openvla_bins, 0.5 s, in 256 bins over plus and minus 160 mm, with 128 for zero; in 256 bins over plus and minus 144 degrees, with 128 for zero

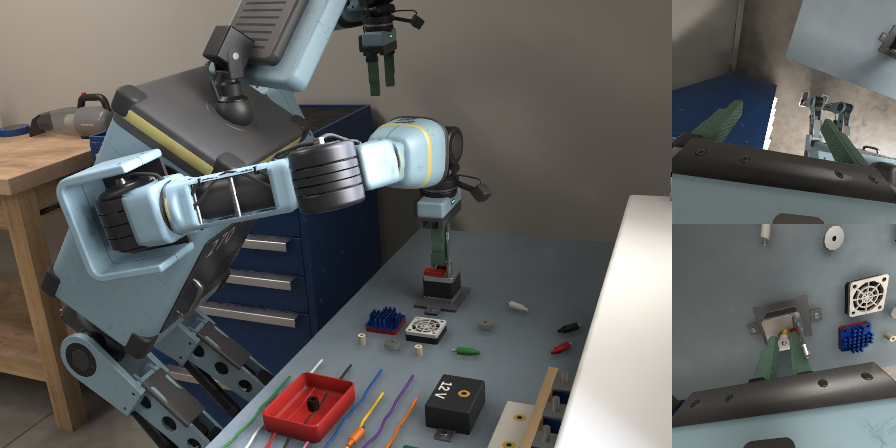R 193 59 1343, 8 94 33, -43 33 -84, 16. L 105 -311 1647, 9 94 33, -33 34 -88, 110. Base. Camera 599, -9 -94 -33

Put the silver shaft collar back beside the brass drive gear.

128 129 128 128 128 128 65 128 128 128 128 128 128 255 128 128 128
